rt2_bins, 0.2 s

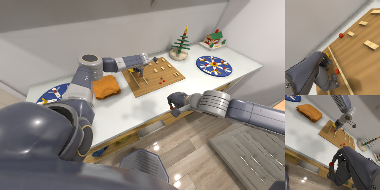R 392 -39 133, 0 0 -100, 77 64 0, 5, tips 18 32 107, 18 60 108, 6 46 63, -10 43 56, -22 42 51. L 690 263 39, 0 0 -100, -74 -67 0, 18, tips 17 -24 106, 17 -70 108, 6 -44 74, -10 -40 66, -21 -39 60. Base. Head 20 53. Camera 104 25 584, 56 20 -80, 34 -94 0

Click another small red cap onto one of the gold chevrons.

0 128 128 128 128 128 128 255 127 128 128 128 128 128 128 128 128 128 128 128 128 128 128 128 128 128 128 128 128 207 128 128 128 128 128 128 128 128 128 128 128 128 128 128 128 128 128 128 128 128
